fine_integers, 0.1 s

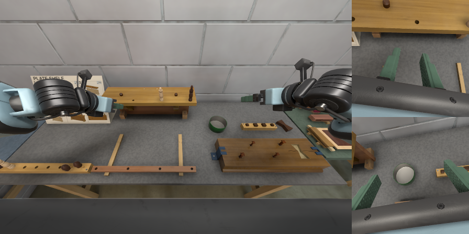R 506 -323 1115, 74 6 -67, 8 -100 0, 110. L 511 251 1073, 68 -16 -72, -23 -97 0, 35. Base. Head 0 47. Camera 142 0 1399, 68 0 -73, 0 -100 0
50596,-32284,111545,-28362,-1111,-12693,11000,51056,25130,107341,28152,-3202,11370,3522,0,0,0,3,8200

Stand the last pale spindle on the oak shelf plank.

50591,-32288,111514,-28377,-1104,-12690,11000,48988,30323,106179,28505,-2908,10916,3522,-13,-5,-1,-1,8201
